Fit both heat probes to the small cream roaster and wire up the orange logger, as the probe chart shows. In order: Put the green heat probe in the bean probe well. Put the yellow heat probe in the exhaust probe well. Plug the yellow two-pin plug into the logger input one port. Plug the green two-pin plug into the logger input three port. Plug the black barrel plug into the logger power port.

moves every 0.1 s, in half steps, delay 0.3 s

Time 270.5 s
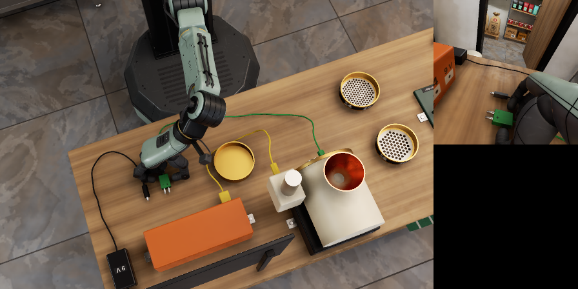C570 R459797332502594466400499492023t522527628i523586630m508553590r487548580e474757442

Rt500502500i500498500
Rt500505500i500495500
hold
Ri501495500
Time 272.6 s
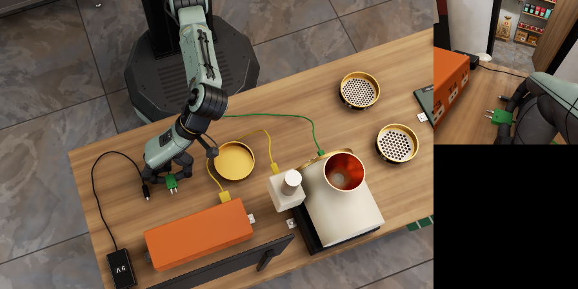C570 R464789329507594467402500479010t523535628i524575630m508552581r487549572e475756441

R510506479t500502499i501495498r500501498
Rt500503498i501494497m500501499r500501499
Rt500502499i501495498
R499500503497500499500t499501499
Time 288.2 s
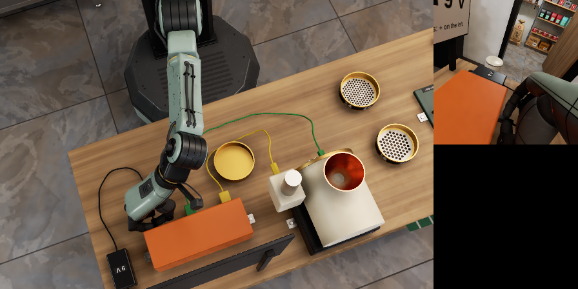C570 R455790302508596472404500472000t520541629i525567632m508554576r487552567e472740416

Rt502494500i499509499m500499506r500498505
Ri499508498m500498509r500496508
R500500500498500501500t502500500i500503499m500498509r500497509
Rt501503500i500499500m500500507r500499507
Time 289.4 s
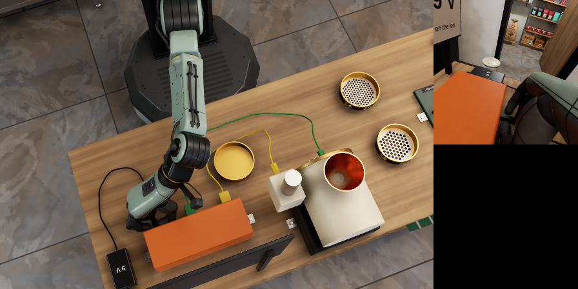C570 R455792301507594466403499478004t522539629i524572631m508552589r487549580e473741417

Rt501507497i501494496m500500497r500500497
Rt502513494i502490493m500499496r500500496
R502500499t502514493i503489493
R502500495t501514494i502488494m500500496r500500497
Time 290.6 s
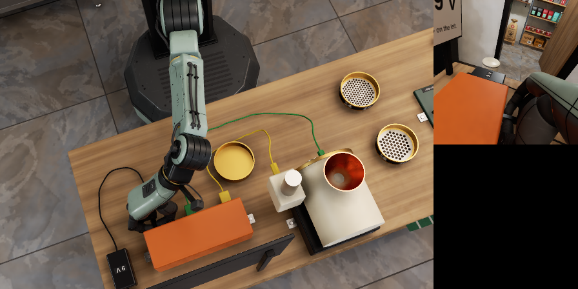C570 R455792300507594466402499478000t519542627i525568630m508552579r487550571e473740416

R501500497t500501500i500499500m500499501r500499502
R500500500t500499500i500501500m500499502
hold
R497500508t500499499i500500499
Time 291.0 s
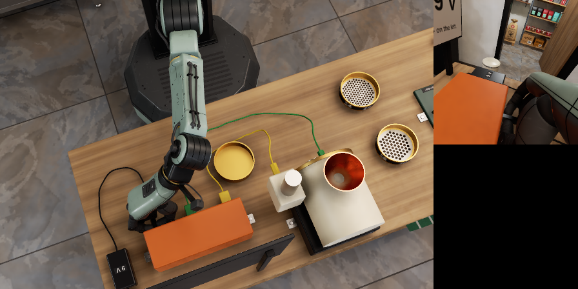C570 R455791300507594466402499478000t519542627i524568630m508552577r487550569e473740416

R494500523502494499500i500501500
R488500535502490499500t500496500i499504500
R488498535500488500500t502494501i499507500m500500505r500499504
R493498526500492500500t502496501m500500507r500499506
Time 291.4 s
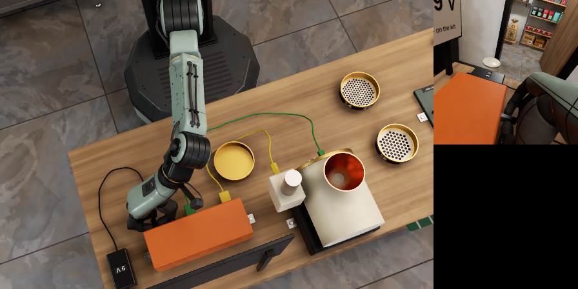C570 R455791302508594466403500477001t519540627i524570630m508552579r487549571e473741417

R496500511t503499501i500503500m500500508r500499507
Rm499501506
Rr500500503
hold
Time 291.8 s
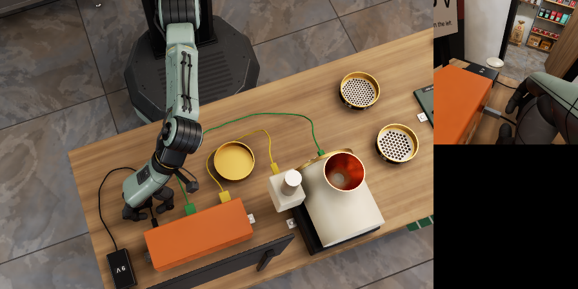C570 R453791308510594467404500471009t521535628i523577630m508551584r487548576e471748425

R498486505t500496500i499504500
R495460516t500492502i499507500m500500501
R491436527t500491501i498510500
R488422535t500491500i499509500
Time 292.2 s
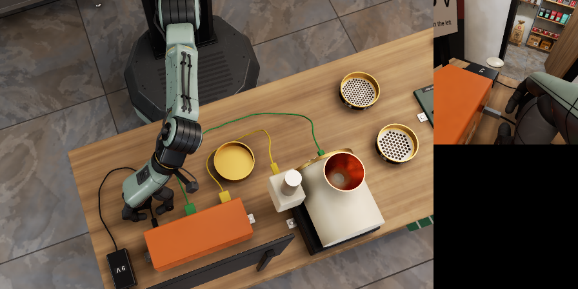C570 R453791308510594467404500471010t522536628i524577630m508552589r487548579e471748425

R486414538t500493499i499506500
R484412539
R487420536502498499500
R489436528
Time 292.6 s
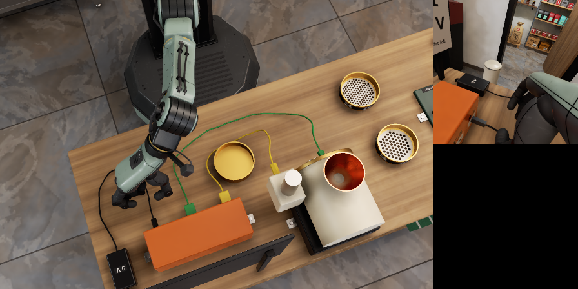C570 R451776314510594467404500471026t522525629i522588630m508552590r487548579e470750428

R492456520
R496480509
hold
hold
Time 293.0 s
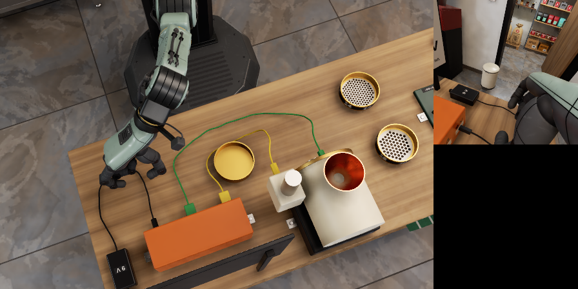C570 R448760322511594467405500470030t522522629i522590630m508552590r487548579e469750429

hold
hold
hold
hold
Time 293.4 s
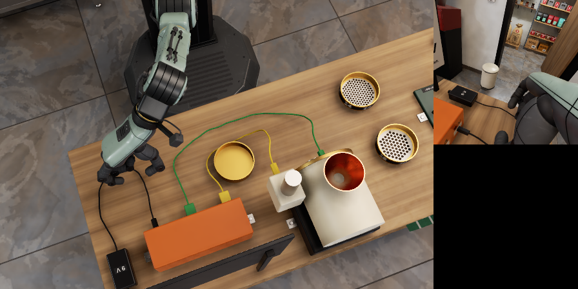C570 R448759322511594468405500470030t522522629i522590630m508552590r487548579e468750428

hold
hold
hold
hold
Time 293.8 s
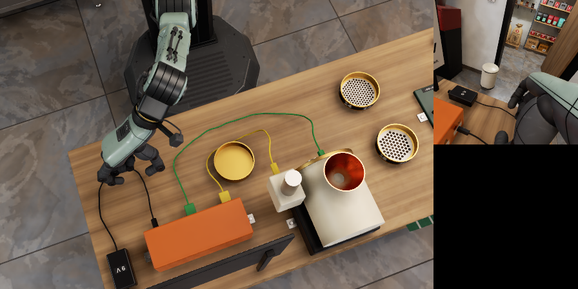C570 R448759322511594468405500470030t522522629i522590630m508552590r487548579e468750428

hold
hold
hold
hold
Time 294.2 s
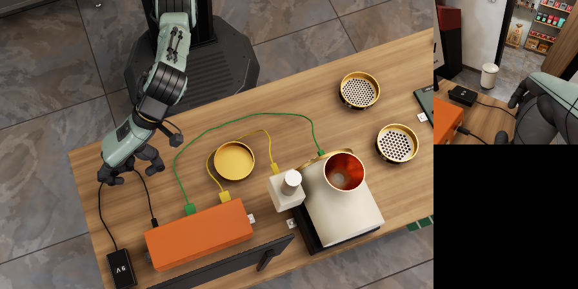C570 R448759322511594468405500470030t522522629i522590630m508552590r487548579e468750428

done
